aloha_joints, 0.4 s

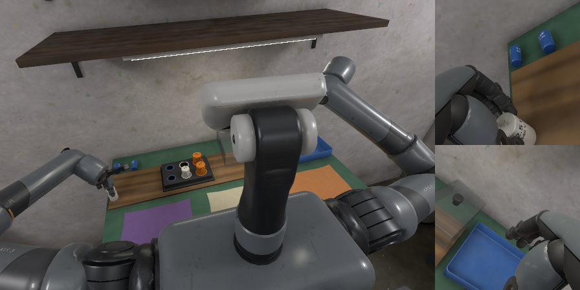R joints 15 79 15 129 75 -91 39, 499 -344 291, 0 0 -100, 100 0 0, 96, tips 17 -13 122, 29 106 124, 6 107 125, -18 107 121. L joints 48 89 -56 100 -119 53 -124, 579 364 59, 1 0 -100, -94 -34 0, 24, tips 17 -24 124, 25 -65 125, 6 -65 124, -13 -40 61. Torso joints 587. Base. Camera -110 88 715, 78 -18 -61, -25 -97 -4
[0.830, 1.545, -0.980, 1.749, -2.072, 0.933, -2.156, 0.25, 0.017, -0.024, 0.124, 0.025, -0.065, 0.125, 0.006, -0.065, 0.124, -0.013, -0.040, 0.061, 0.260, 1.372, 0.254, 2.245, 1.304, -1.592, 0.677, 1.00, 0.017, -0.013, 0.122, 0.029, 0.106, 0.124, 0.006, 0.107, 0.125, -0.018, 0.107, 0.121, 0.587, 0.000, 0.000, 0.000]

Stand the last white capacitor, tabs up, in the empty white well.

[0.836, 1.559, -0.973, 1.757, -2.054, 0.942, -2.166, 0.10, 0.018, -0.035, 0.122, 0.024, -0.059, 0.124, 0.006, -0.062, 0.123, -0.013, -0.041, 0.057, 0.258, 1.371, 0.256, 2.246, 1.304, -1.593, 0.676, 1.00, 0.017, -0.013, 0.122, 0.029, 0.106, 0.124, 0.006, 0.107, 0.125, -0.018, 0.107, 0.121, 0.587, 0.000, 0.000, 0.000]
